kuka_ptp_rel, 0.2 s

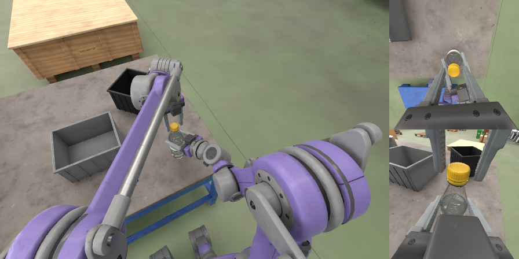R joints 9 8 149 55 32 -62, 439 -153 126, 84 30 -46, 33 -94 -1, 62. L joints -36 25 89 -6 82 -138, 432 -156 217, 0 0 -100, 10 -100 0, 43. Torso joints 217. Camera 25 -33 776, 52 -26 -81, -46 -89 0

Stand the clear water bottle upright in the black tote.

R: GRIP(56.2)
L: PTP_REL {A1 -0.01, A2 0.01, A3 -0.06, A4 0.00, A5 0.01, A6 0.01}
